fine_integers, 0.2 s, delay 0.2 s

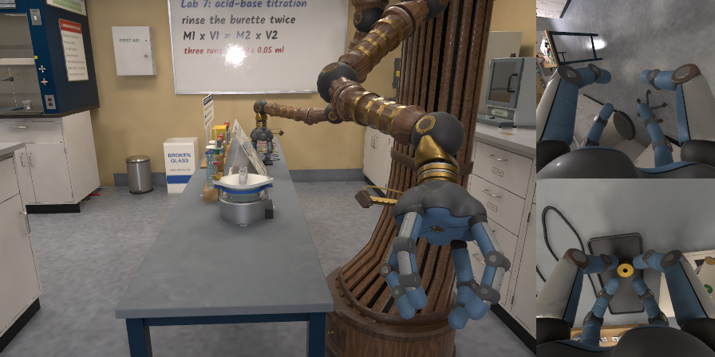R 514 -615 34, -1 0 -100, 83 56 -1, 40, tips 0 -30 178, 29 0 178, 0 29 178, -29 0 178. L 439 1033 218, 30 68 -67, 54 -70 -46, 70, tips 0 45 179, 45 0 179, 0 -45 179, -45 0 179. Base. Camera 707 1437 522, -11 -95 -28, -99 11 -1
51376,-61519,3355,-14693,-27716,61,3972,0,-2992,17799,2936,40,17771,33,2940,17756,-2859,12,17796,43948,103346,21850,-23326,-5642,-6517,7008,0,4474,17880,4461,-10,17871,-10,-4494,17900,-4464,-16,17901,0,0,0

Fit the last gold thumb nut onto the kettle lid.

51330,-61460,2424,-14744,-27727,71,2828,0,-2268,17879,2334,38,17853,33,2363,17845,-2125,12,17881,43953,103338,21858,-23321,-5640,-6518,7014,0,4482,17878,4524,-10,17873,-10,-4503,17894,-4474,-16,17895,-9,2,1
